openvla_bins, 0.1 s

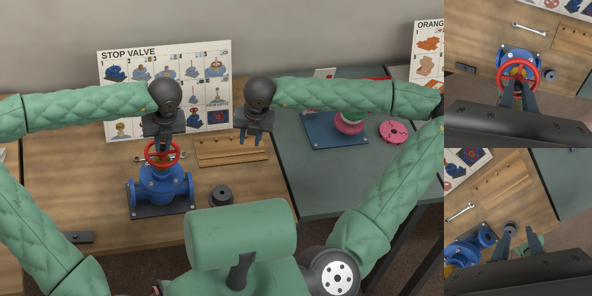R 80 -22 1859, -9 61 79, 99 13 2, 33. L -162 -6 1750, -10 61 79, 97 -12 21, 16. Base. Camera 2437, 10 -61 -79

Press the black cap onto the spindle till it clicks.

128 128 128 128 128 128 75 128 129 129 128 128 128 0 128 128 128
